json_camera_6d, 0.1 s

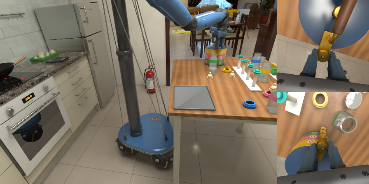R 634 -360 1244, 11 87 48, -93 26 -25, 27. L 675 -450 1398, 10 87 48, -99 4 12, 27. Base. Camera 519, -10 -87 -48
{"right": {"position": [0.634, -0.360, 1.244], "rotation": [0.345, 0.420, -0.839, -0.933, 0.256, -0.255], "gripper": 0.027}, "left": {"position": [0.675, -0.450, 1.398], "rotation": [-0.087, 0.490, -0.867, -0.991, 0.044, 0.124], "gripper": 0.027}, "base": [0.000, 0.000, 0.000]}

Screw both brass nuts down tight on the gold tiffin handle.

{"right": {"position": [0.633, -0.359, 1.243], "rotation": [-0.099, 0.495, -0.864, -0.990, 0.043, 0.138], "gripper": 0.019}, "left": {"position": [0.674, -0.450, 1.398], "rotation": [-0.505, 0.463, -0.729, -0.857, -0.171, 0.486], "gripper": 0.019}, "base": [0.000, 0.000, 0.000]}
